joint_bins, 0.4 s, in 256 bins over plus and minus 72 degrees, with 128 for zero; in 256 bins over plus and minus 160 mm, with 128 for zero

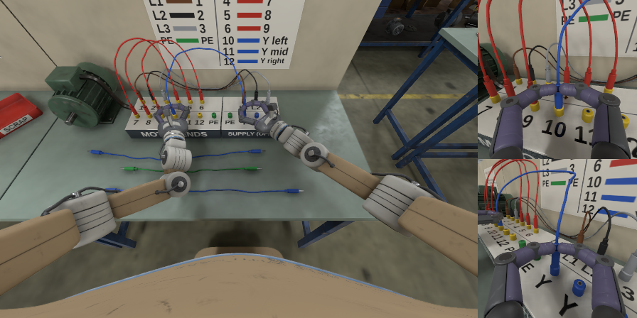R joints 39 11 -57 56 5 15 126, 604 -19 106, 74 67 -2, 67 -74 3, 2, tips 0 -11 130, 0 8 132. L joints 35 10 -74 60 67 -29 127, 603 236 105, 96 26 -2, 26 -96 1, 2, tips 0 10 130, 0 -8 131. Torso joints 507. Base. Head 0 57. Camera 86 -1 563, 54 0 -84, 0 -100 0

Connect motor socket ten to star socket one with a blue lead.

127 132 128 136 126 125 128 33 128 114 132 128 146 134 127 133 127 139 130 127 124 32 128 142 132 128 110 134 128 128 128 128 128 128
